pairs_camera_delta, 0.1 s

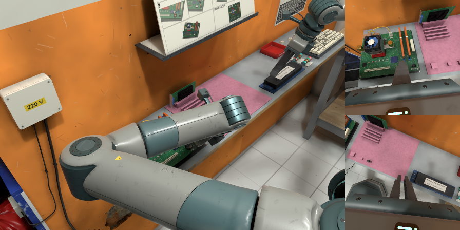R 375 -159 998, -27 59 76, 53 -57 63, 12. L 50 86 874, -36 35 87, 74 -46 49, 0. Base. Camera 1533, -2 -75 -66

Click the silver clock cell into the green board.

R: position x=+0 y=+0 z=+1 rotation rx=-0.1 ry=+0.0 rz=+0.0 | L: position x=+0 y=+1 z=+2 rotation rx=-0.1 ry=+0.1 rz=-0.1 grip=+24 | base forward=+0 left=+0 turn_left=+0.0
